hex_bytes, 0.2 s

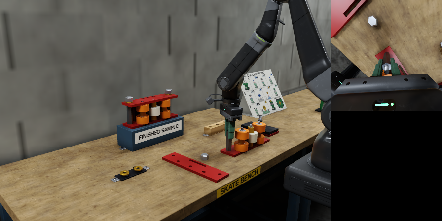R 253 423 1172, 0 100 0, -21 0 98, 21. Base. Camera 504, 0 26 96, 100 1 0

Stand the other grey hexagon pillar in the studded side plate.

8027FA826800800800FFF800800800
